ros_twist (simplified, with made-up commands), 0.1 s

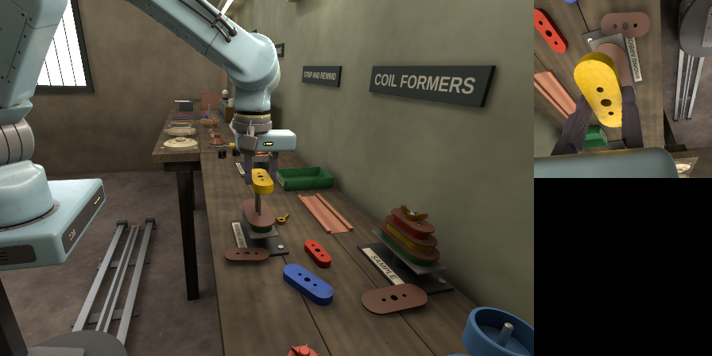R 568 -195 974, 0 0 -100, -100 1 0, 35. Camera 476 -688 1165, 23 91 -36, 97 -23 3

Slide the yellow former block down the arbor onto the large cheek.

twist: {linear: {x: 0.009, y: 0.082, z: -0.032}, angular: {x: 0.00, y: 0.02, z: 0.06}}
gripper: {position: 0.000}
